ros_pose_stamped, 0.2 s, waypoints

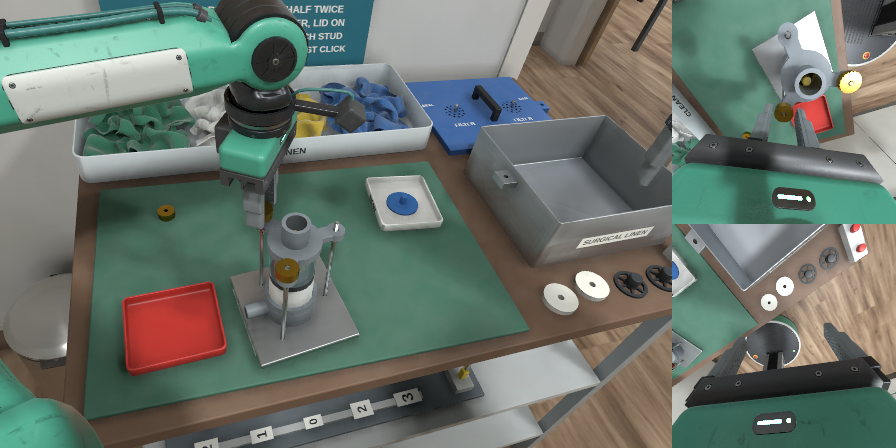R 570 -220 260, 0 0 -100, 0 -100 0, 110. L 485 285 178, 0 -1 -100, -99 11 0, 32. Base. Camera 77 190 591, 70 1 -72, 13 -98 12
right_pose: {position: {x: 0.5703, y: -0.2201, z: 0.2596}, orientation: {x: 1.000, y: 0.000, z: -0.001, w: 0.001}}
right_gripper: {position: 0.1100}
left_pose: {position: {x: 0.4848, y: 0.2851, z: 0.1780}, orientation: {x: 0.666, y: -0.746, z: 0.004, w: 0.006}}
left_gripper: {position: 0.0321}
base: {forward: 0.0000, left: 0.0000, turn_left: 0.000}

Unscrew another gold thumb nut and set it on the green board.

right_pose: {position: {x: 0.5705, y: -0.2203, z: 0.2595}, orientation: {x: 1.000, y: 0.000, z: -0.001, w: 0.000}}
left_pose: {position: {x: 0.4849, y: 0.2849, z: 0.1782}, orientation: {x: 0.464, y: -0.886, z: 0.004, w: 0.002}}
base: {forward: 0.0000, left: 0.0002, turn_left: 0.000}
